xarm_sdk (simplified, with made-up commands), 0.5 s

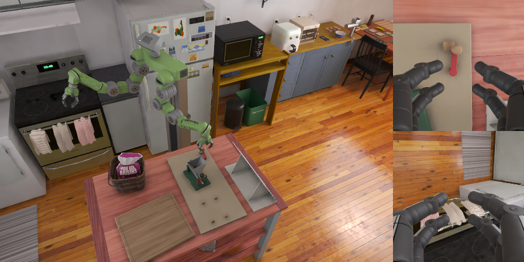R 677 -247 371, 43 -3 -90, 87 -24 43, 27, tips 18 -21 146, 18 21 147, -18 21 146, -18 -22 147. L -29 531 142, -18 -18 -97, -95 28 13, 42, tips 18 29 147, 18 -29 147, -18 -29 147, -18 29 146. Base. Camera 868 1636 1666, -43 -58 -69, -81 59 1
right.set_servo_cartesian([677.5, -247.4, 371.3, 154.5, -4.2, 76.8])
right.set_gripper_position(179)
right.move_thumb(18.1, -21.4, 146.5)
right.move_index(18.4, 21.2, 146.5)
right.move_middle(-18.4, 21.0, 146.3)
right.move_ring(-18.4, -21.8, 146.9)
left.set_servo_cartesian([-28.8, 531.0, 141.9, 172.6, -12.5, -104.7])
left.set_gripper_position(286)
left.move_thumb(18.1, 29.2, 146.8)
left.move_index(18.4, -29.2, 146.8)
left.move_middle(-18.4, -28.8, 146.8)
left.move_ring(-18.4, 28.6, 146.4)
base.move(0.0, 0.0, 0.0)

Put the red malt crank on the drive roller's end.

right.set_servo_cartesian([677.3, -245.6, 371.6, 154.5, -4.1, 76.8])
left.set_servo_cartesian([-28.8, 531.2, 98.7, 179.6, -21.9, -107.9])
left.move_thumb(18.1, 29.9, 146.7)
left.move_index(18.4, -29.3, 146.8)
left.move_middle(-18.4, -28.8, 146.9)
left.move_ring(-18.4, 28.7, 146.4)
base.move(0.0, 0.1, 0.0)
